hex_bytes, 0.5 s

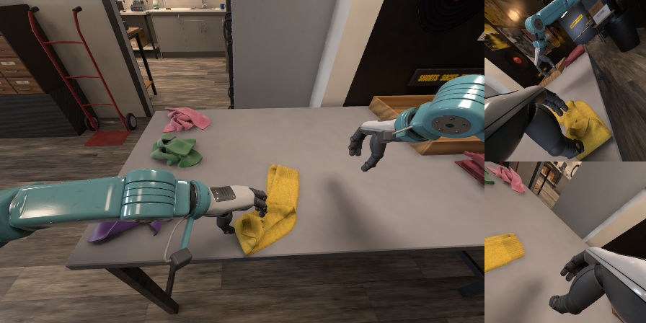R 304 327 362, 0 100 0, -1 0 100, 42, tips 15 18 124, 21 76 125, 4 75 126. L 8 385 221, 23 97 11, -86 26 -44, 62, tips 15 -8 124, 21 -85 125, 4 -85 125. Base. Head 0 43. Camera 1280, 0 68 73, 100 0 0

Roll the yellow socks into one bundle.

8008008008008008008F280080080080080080080080080080C7FA89B78D7F98294D17FF8268008017DC8007FF7E2800800800800800800
